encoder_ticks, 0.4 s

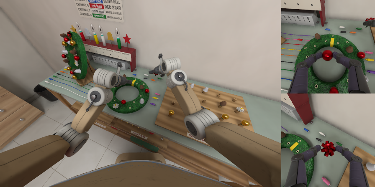R joints 43 -8 -20 76 7 -73 96, 639 -108 125, 70 12 -71, 17 -99 0, 39, tips 0 -28 146, 0 28 147. L joints 32 0 -34 104 16 -87 98, 542 101 132, 69 -15 -70, -21 -98 0, 23, tips 0 18 145, 0 -21 146. Torso joints 477. Base. Head 0 50. Camera 102 2 541, 64 0 -77, 0 -100 0
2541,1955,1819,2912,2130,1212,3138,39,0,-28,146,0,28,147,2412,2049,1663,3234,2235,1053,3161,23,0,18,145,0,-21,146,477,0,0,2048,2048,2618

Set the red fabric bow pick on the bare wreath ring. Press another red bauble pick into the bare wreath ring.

2539,1956,1823,2915,2128,1212,3136,36,0,-27,146,0,26,146,2415,2050,1657,3232,2237,1052,3166,8,0,-13,127,0,26,116,477,20,76,2102,2048,2618
